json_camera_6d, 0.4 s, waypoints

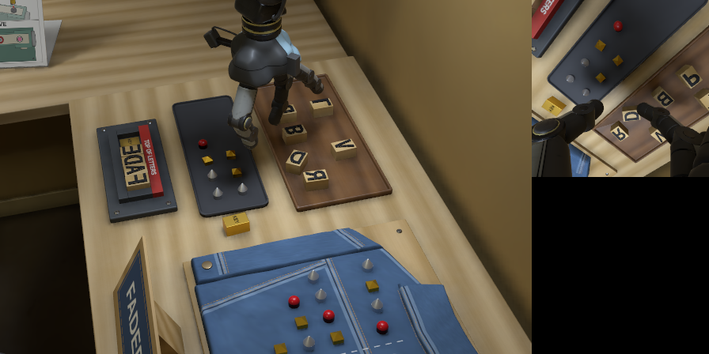R -5 -87 1329, 1 76 65, 54 -55 63, 48, tips 0 -37 176, 30 124 157, 0 35 178, -30 125 157. Camera 873, -2 -76 -65
{"arm": {"position": [-0.005, -0.087, 1.329], "rotation": [-0.838, -0.351, 0.417, 0.545, -0.552, 0.631], "gripper": 0.048, "thumb": [0.000, -0.037, 0.176], "index": [0.030, 0.124, 0.157], "middle": [0.000, 0.035, 0.178], "ring": [-0.030, 0.125, 0.157]}}

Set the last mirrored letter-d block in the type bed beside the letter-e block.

{"arm": {"position": [0.052, -0.066, 1.342], "rotation": [-0.920, -0.245, 0.306, 0.392, -0.609, 0.689], "gripper": 0.048, "thumb": [0.000, -0.037, 0.176], "index": [0.030, 0.124, 0.157], "middle": [0.000, 0.035, 0.178], "ring": [-0.030, 0.125, 0.157]}}
